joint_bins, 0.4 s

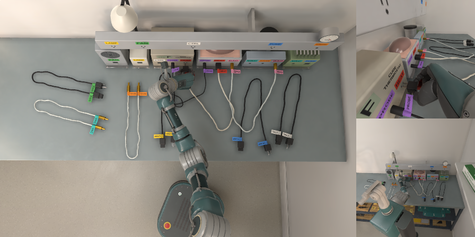R joints 19 30 35 68 -40 -89 128, 352 -720 892, 19 -60 -77, -94 -33 2, 9, tips 13 30 123, 15 64 125, 6 45 63, -10 43 56, -22 42 51. Torso joints 760. Base. Camera 241 -341 2125, 5 -13 -99, -93 -38 0

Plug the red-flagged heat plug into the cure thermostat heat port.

125 126 129 133 128 126 127 0 129 127 129 128 128 128 128 128 128 128 128 128 128 128 128 128 128 128 128
